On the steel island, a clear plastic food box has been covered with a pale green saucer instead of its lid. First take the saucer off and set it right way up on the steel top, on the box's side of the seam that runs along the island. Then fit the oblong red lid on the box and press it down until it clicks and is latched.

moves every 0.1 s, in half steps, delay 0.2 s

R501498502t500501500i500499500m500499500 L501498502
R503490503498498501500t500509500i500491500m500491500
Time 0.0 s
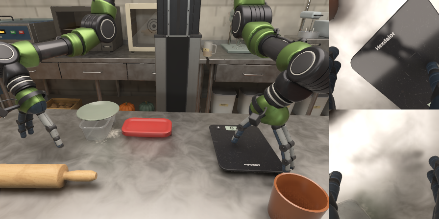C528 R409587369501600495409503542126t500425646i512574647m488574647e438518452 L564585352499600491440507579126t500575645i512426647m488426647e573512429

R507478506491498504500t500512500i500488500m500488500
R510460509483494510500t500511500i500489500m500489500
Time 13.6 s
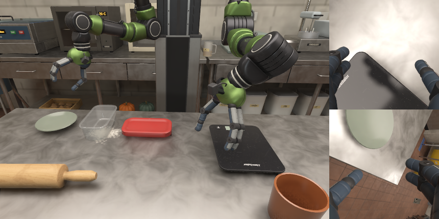C528 R403565432449574456443433452065t500458646i512540646m488540646e481524508 L532576360467590473448507585106t500561648i512438649m488438649e568521445

R499498504499502502500 L394494588493534527500
L395496590493536525500
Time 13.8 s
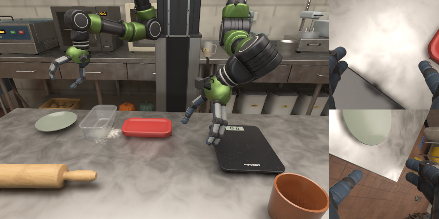C528 R402564432449575457442433453065t500458646i512540646m488540646e481524507 L522576366457586474456505589113t500565647i512435648m488435648e567522450

R501500502 L399500593496538524500
L403506592496538522500
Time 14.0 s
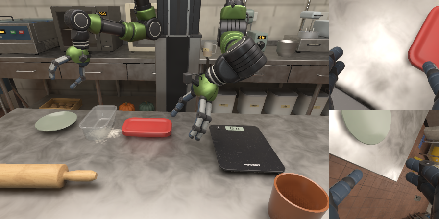C528 R401564433448574457443433453065t500458646i512540646m488540646e481524507 L513575373449583477464504593121t500569646i512432647m488432647e566524454

L408512587499538518500
L423516573500534515500
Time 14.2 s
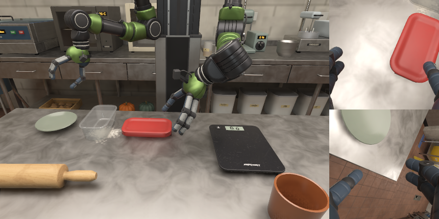C528 R401564433448574457443433453065t500458646i512540646m488540646e482524508 L505575381441579481474503597121t500570645i512431646m488431646e565525457

L439516556502528509500
L464510536500518506500
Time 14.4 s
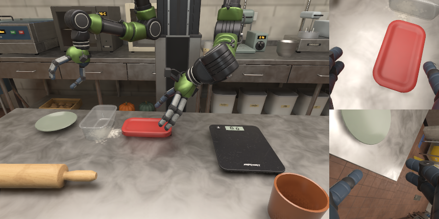C528 R401564433448574457443433453065t500458646i512540646m488540646e482524508 L497576388436576487484503599121t500570645i512431646m488431646e564525459

hold
hold
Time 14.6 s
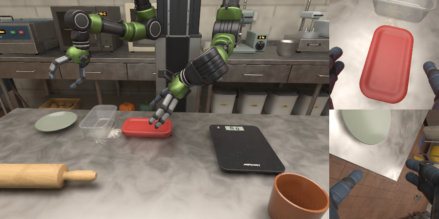C528 R401565432448574457443433453065t500458646i512540646m488540646e482524508 L492577392433574493492502600121t500570645i512431646m488431646e562525459

hold
hold
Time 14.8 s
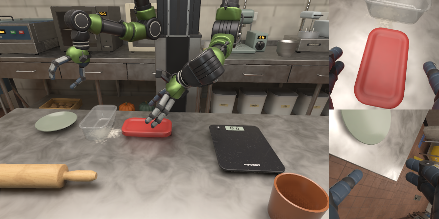C528 R401565432448574457443433453065t500458646i512540646m488540646e482524508 L491578394432573494494502600121t500570645i512431646m488431646e562525459

hold
hold
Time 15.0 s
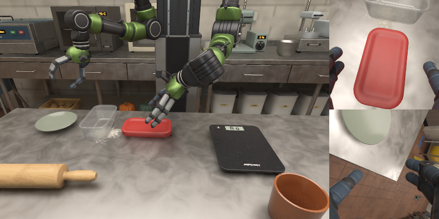C528 R401565433448574457443433453065t500458646i512540646m488540646e482524508 L491578394432573494494502600121t500570645i512431646m488431646e562525459

hold
R502498501
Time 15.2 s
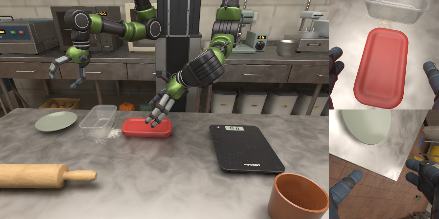C528 R402565433448574457443433453065t500458646i512540646m488540646e482524508 L491578394432573495494502600121t500570645i512431646m488431646e562525459

L501498502
R501496502
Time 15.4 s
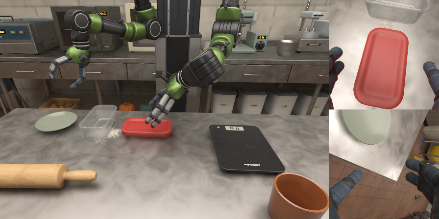C528 R401565433448574457443433453065t500458646i512540646m488540646e482524508 L491578394432573495494502600121t500570645i512431646m488431646e562525459

hold
hold
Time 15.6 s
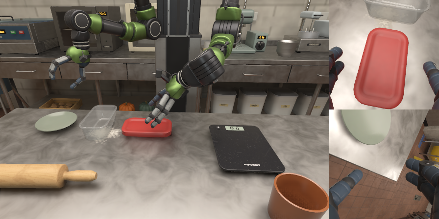C528 R402564432448574457443433453065t500458646i512540646m488540646e482524508 L491578394432573495494502600121t500570645i512431646m488431646e562525459

hold
L493514502501504498500
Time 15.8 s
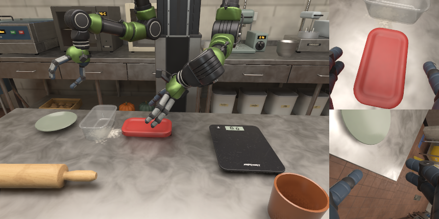C528 R402564432448574457443433453065t500458646i512540646m488540646e482524508 L491578394432573495494502600121t500570645i512431646m488431646e562525459

L487530503501508498500t500496500i500505500m500505500
L481550501503512497500t500497501i500503501m500503501
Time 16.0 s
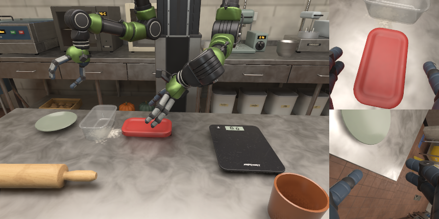C528 R402564433448574457443433453065t500458646i512540646m488540646e482524508 L491578394432573495494502600121t500570645i512431646m488431646e562525459

L481562501503514497500t500490502i500507502m500507502
L487560501503514497500t500498500i500501500m500501500
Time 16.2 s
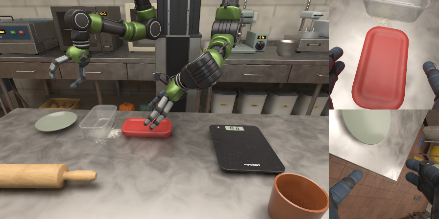C528 R402564433448574457443433453065t500458646i512540646m488540646e482524508 L489581394433574496497502600117t500568646i512433647m488433647e561524457

L494550500501512496500t500492501i500507501m500507501
L498530501t500502499i500500499m500500499
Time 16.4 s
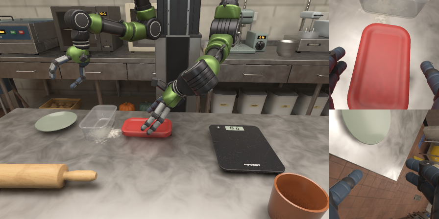C528 R402564433448574457443433453065t500458646i512540646m488540646e482524508 L488586394433574500501501600111t500564647i512436648m488436648e559523454

Lt500496500i500503500m500503500
Lt500504499i500498499m500498499
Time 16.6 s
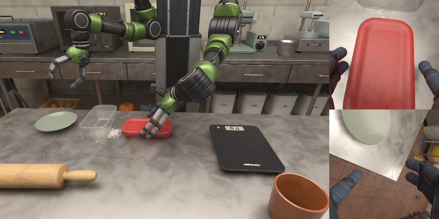C528 R401564432448574458443433453065t500458646i512540646m488540646e482524508 L487590394434575503504500600106t500562647i512438648m488438648e557522450

Lt500499499i500502499m500502499
Lt500491499i500510499m500510499
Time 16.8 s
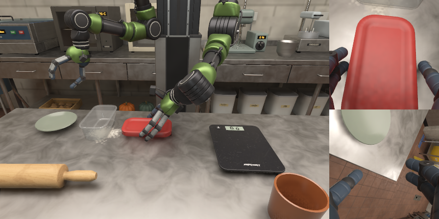C528 R401564432448574457443433453065t500458646i512540646m488540646e482524508 L487591394434575503505500600105t500561646i512439647m488439647e556521449

Li500511500m500511500
Lt500497500i500502500m500502500
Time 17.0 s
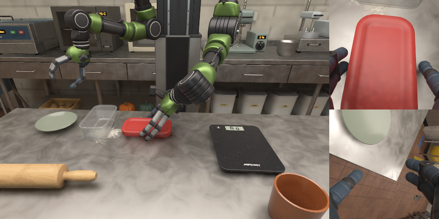C528 R402564433448574457443433453065t500458646i512540646m488540646e482524508 L487591394434575503505500600105t500562646i512439647m488439647e556521449

Lt500492501i500506501m500506501
Lt500485501i500512501m500512501
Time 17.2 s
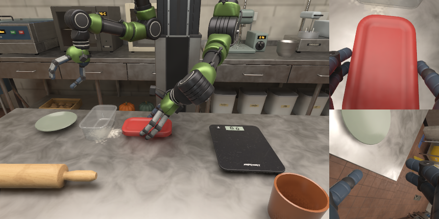C528 R402564433448574457443433453065t500458646i512540646m488540646e482524508 L487591394434575503505500600094t500556645i512445646m488445646e556521449

Lt500481501i500515501m500515501
hold
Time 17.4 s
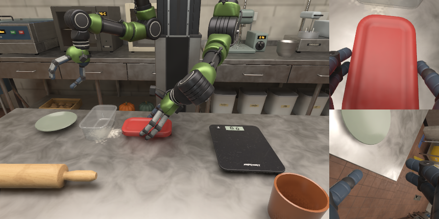C528 R402564432448574457443433453065t500458646i512540646m488540646e482524508 L487591394434575503505500600094t500556646i512445647m488445647e556521449

Lt500481500i500516500m500516500
hold
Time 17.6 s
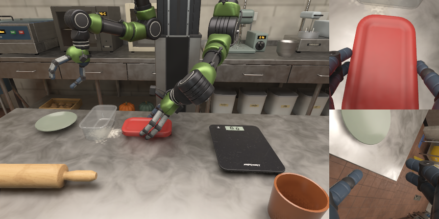C528 R402564433448574457443433453065t500458646i512540646m488540646e482524508 L487591394434575503505500600092t500555646i512445647m488445647e556521449

hold
L499486502502492501500
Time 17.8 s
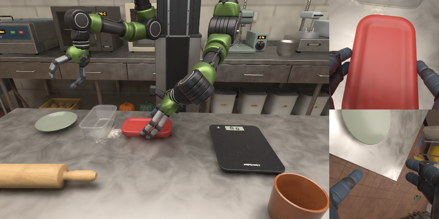C528 R402564433448574457443433453065t500458646i512540646m488540646e482524508 L487591394434575503505500600092t500555646i512445647m488445647e556521449

L497472503500484500500
L493452504500472500500
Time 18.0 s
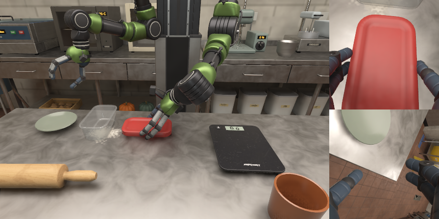C528 R402564433448574457443433453065t500458646i512540646m488540646e482524508 L487591394434575503505500600092t500555646i512446647m488446647e556521449

L490438506500464500500
L487426509500456500500
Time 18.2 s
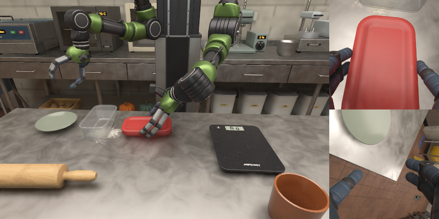C528 R401564432448574458443433453065t500458646i512540646m488540646e482524508 L487589394434576500500500600092t500555646i512446647m488446647e557522451

L485422509499454502500
L481428509499452502500
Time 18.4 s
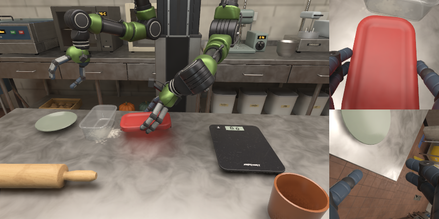C528 R402564433448574457443433453065t500458646i512540646m488540646e482524508 L486584394435576493489500599092t500555646i512446647m488446647e559524456

L475436508499452502500
L467450508498452501500
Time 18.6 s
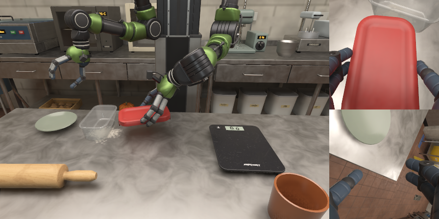C528 R402564433448574457443433453065t500458646i512540646m488540646e482524508 L484578394437576484476500597092t500555646i512446647m488446647e561526462

L461462508496452501500
L454474510496452501500
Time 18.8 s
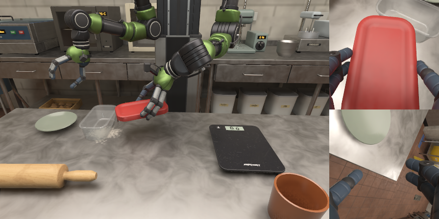C528 R402564433448574457443433453065t500458646i512540646m488540646e482524508 L482573395440576476463500593092t500555646i512446647m488446647e563527467

L447484511493452502500
L445490512493452502500
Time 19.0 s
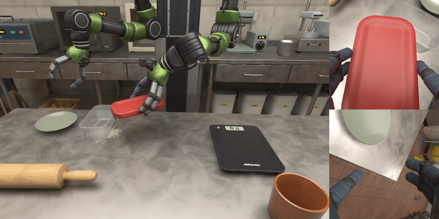C528 R402564432448574458443433453065t500458646i512540646m488540646e481524508 L479570395444576467451502587092t500555646i512446647m488446647e564527470

L445494512493452502500
L445496512494452500500
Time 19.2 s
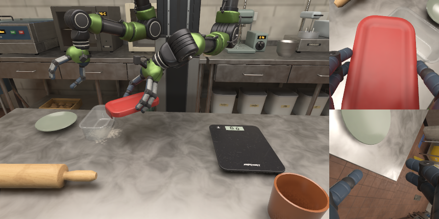C528 R402564432448574458443433453065t500458646i512540646m488540646e481524508 L475569395449575458439503579092t500555646i512446647m488446647e565528473

L444496510494452500500
L444496510494452500500
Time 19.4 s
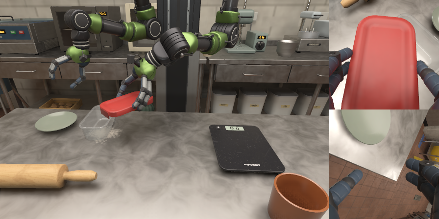C528 R402564433448574457443433453065t500458646i512540646m488540646e481524508 L470569396455574450429504570092t500555646i512446647m488446647e565528475

L444496510493454502500
L443496512493454502500
